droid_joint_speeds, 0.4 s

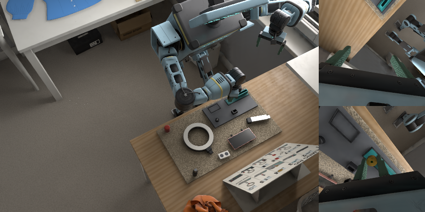R joints 112 18 -90 111 -99 91 -146, 405 -18 825, 0 -1 -100, -87 50 0, 26. L joints 142 59 -78 132 -62 104 -162, 343 239 1040, 0 0 -100, -86 -50 0, 110. Torso joints 354. Base. Camera 1039 -736 2267, -47 20 -86, 47 88 -5

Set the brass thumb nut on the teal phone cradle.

[-0.03, 0.00, -0.01, -0.02, -0.04, -0.04, -0.02, 1.00, 0.00, 0.00, 0.00, 0.00, 0.00, 0.00, 0.00, 0.00, 0.000, 0.000, 0.000, 0.000]
